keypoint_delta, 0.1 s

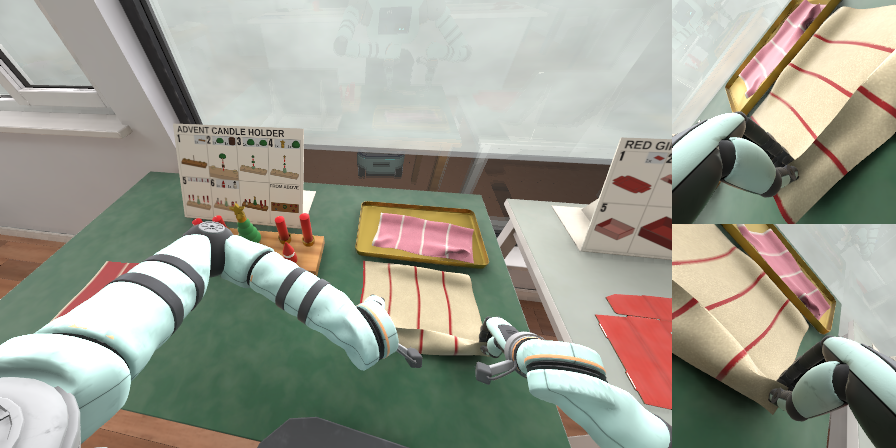R 277 546 168, -1 100 -5, 21 5 98, 0, tips 13 37 102, 14 48 105, 3 47 104. L 59 546 215, -1 100 -5, -22 -5 -97, 0, tips 11 -36 102, 14 -48 105, 4 -47 104. Base. Head 15 38. Camera 587, -3 72 69, 100 4 0

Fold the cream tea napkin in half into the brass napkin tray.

R500501499500501499500501499t503520490i503484493m501495497 L500502499499500501499500501t504480489i503518492m500506497 E501500
